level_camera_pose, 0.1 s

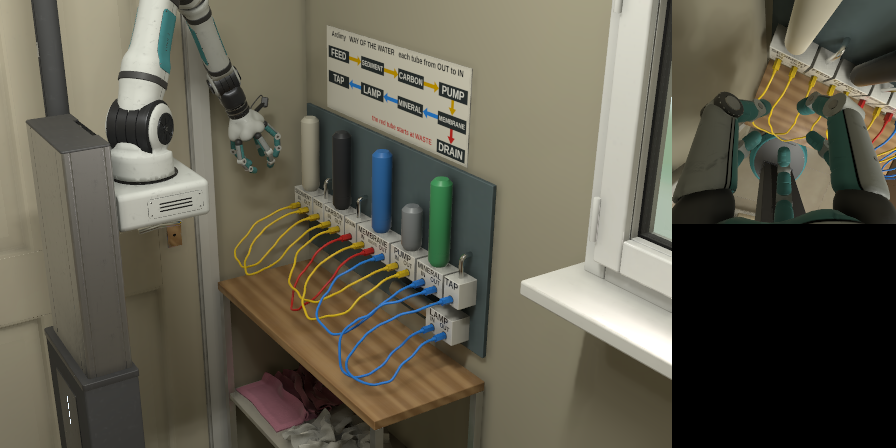R -203 784 2370, 33 92 24, 6 23 -97, 60, tips 0 -38 147, 36 -12 147, 22 31 146, -23 31 147, -37 -12 147. Base. Camera 1956, 0 38 93, 100 1 0
R449696842533592524506523403060t500500500i500500500m500500500r500500500l500500500 B500500500

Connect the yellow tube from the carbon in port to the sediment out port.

R449695842535591522520516403060t500499501r500500501
